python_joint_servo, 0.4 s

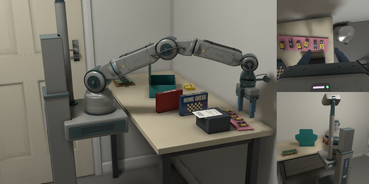R joints 32 60 -2 46 1 75 -31, 642 -379 82, 0 -1 -100, -4 -100 1, 80. Torso joints 449. Base. Camera -221 -1582 635, 28 91 -30, 95 -30 -3
arm.servo_j([0.565, 1.039, -0.029, 0.796, 0.021, 1.304, -0.549])
arm.gripper.move(0.080)
torso.move(0.449)
base.move(0.000, 0.000, 0.000)

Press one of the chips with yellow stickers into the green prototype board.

arm.servo_j([0.561, 1.032, -0.032, 0.868, 0.025, 1.239, -0.528])
arm.gripper.move(0.036)
